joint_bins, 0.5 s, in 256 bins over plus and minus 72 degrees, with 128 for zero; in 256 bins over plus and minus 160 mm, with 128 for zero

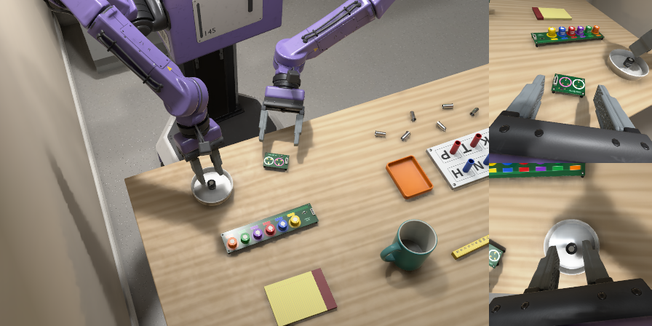R joints 163 29 15 117 115 47 24, 512 -242 66, 35 2 -94, 6 -100 0, 36. L joints 109 32 64 129 1 60 84, 490 -46 46, 74 -54 -41, -59 -81 0, 74. Torso joints 567. Camera 1129 -445 1096, -49 23 -84, 45 89 -2

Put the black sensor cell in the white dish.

134 135 132 128 123 142 124 97 136 135 130 136 137 129 124 200 128
